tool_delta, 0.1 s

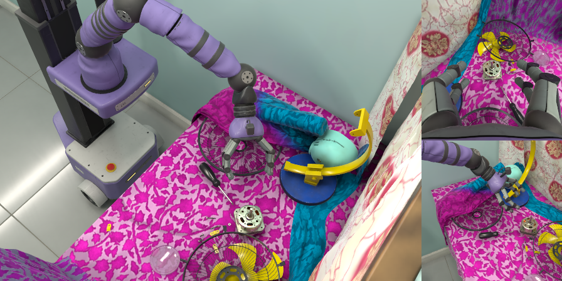R 121 1061 580, 10 63 -77, -99 0 -12, 89, tips 18 -53 146, 18 53 147, -18 53 146, -18 -53 146. Camera 1255, 1 84 54, 100 -2 0

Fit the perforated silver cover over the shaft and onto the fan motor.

R499500498500500500501t500499500i500500500m500500500r500500500
